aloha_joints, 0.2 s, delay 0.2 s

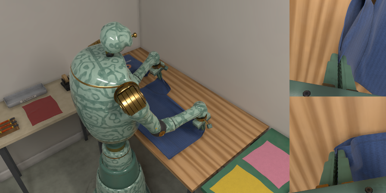R joints 26 -7 -3 71 150 92 54, 534 -157 65, 30 7 -95, -93 -22 -31, 4. L joints 24 -4 21 95 31 -118 121, 491 346 149, 29 7 -95, -92 -23 -30, 3. Torso joints 460. Base. Camera -252 -1015 1245, 32 70 -64, 91 -42 -2
[0.413, -0.078, 0.368, 1.666, 0.533, -2.063, 2.118, 0.03, 0.448, -0.125, -0.055, 1.247, 2.613, 1.611, 0.949, 0.03, 0.460, 0.000, 0.000, 0.000]

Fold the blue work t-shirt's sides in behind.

[0.363, -0.030, 0.321, 1.561, 0.502, -1.890, 2.091, 0.00, 0.463, -0.142, -0.010, 1.073, 2.661, 1.422, 0.999, 0.05, 0.497, 0.000, 0.000, 0.000]
